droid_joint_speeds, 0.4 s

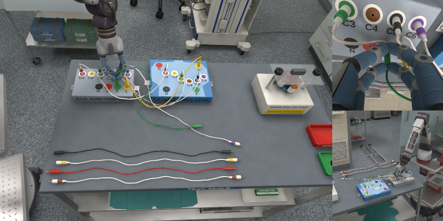R joints -14 31 109 -27 50 38, 786 38 88, -1 -37 -93, 100 -6 2, 0, tips 18 -5 147, 18 6 148, -18 8 147, -18 -9 147. Torso joints 417. Base. Camera 705 -570 767, 25 49 -84, 93 -35 8

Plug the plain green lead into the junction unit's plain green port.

[0.00, 0.02, 0.00, -0.01, -0.02, 0.01, 1.00, 0.000, 0.000, 0.000, 0.000, 0.000, 0.000, 0.000, 0.000, 0.000, 0.000, 0.000, 0.000, 0.000, 0.000, 0.000, 0.000]
